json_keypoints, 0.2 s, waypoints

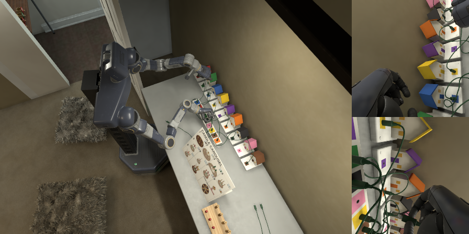R 604 -73 135, 45 -71 -53, 86 51 4, 1, tips 19 35 106, 18 56 108, 7 45 64, -10 43 56, -22 42 51. L 580 219 263, 17 30 -94, -87 49 0, 11, tips 17 -29 106, 17 -66 108, 7 -44 74, -10 -40 66, -22 -39 59. Base. Camera 348 -755 1607, 0 45 -89, 100 -6 -3
{"right": {"points": [549.2, 12.5, 199.5, 594.8, -78.4, 135.0, 612.5, -67.7, 135.8], "thumb": [18.5, 34.7, 106.2], "index": [18.5, 56.2, 108.1], "middle": [6.5, 44.5, 63.8], "ring": [-9.7, 42.7, 56.5], "little": [-21.6, 41.5, 51.3]}, "left": {"points": [559.2, 183.8, 375.3, 566.0, 227.1, 262.5, 593.2, 211.6, 262.6], "thumb": [17.5, -28.5, 106.0], "index": [17.4, -65.6, 107.9], "middle": [6.5, -43.9, 74.0], "ring": [-10.3, -40.2, 65.9], "little": [-21.7, -39.0, 59.5]}, "base": [0.0, 0.0, 0.000]}

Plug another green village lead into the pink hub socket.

{"right": {"points": [548.9, 12.7, 178.3, 596.2, -77.1, 113.6, 613.5, -66.4, 114.5], "thumb": [18.5, 41.5, 102.2], "index": [19.5, 49.8, 104.6], "middle": [6.5, 45.5, 63.0], "ring": [-9.8, 42.8, 56.1], "little": [-21.2, 41.5, 51.3]}, "left": {"points": [559.1, 183.5, 375.4, 566.0, 226.7, 262.6, 593.0, 211.4, 262.6], "thumb": [17.4, -28.7, 106.0], "index": [17.3, -66.3, 107.9], "middle": [6.5, -44.0, 74.0], "ring": [-10.4, -40.1, 65.9], "little": [-21.4, -39.0, 59.1]}, "base": [0.0, 0.1, 0.000]}
